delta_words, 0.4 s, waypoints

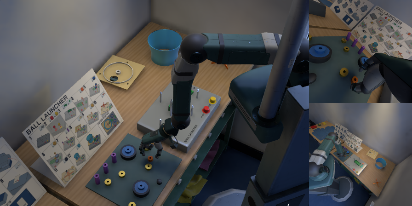R -11 1360 952, -2 99 -15, -98 1 21, 26, tips 15 18 124, 15 76 126, 7 44 74. Base. Camera 2249, 0 74 68, 100 0 0

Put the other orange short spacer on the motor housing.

R down 12 away 3 cw 1 tipleft 1 close 9t500506500i500494500m500500500
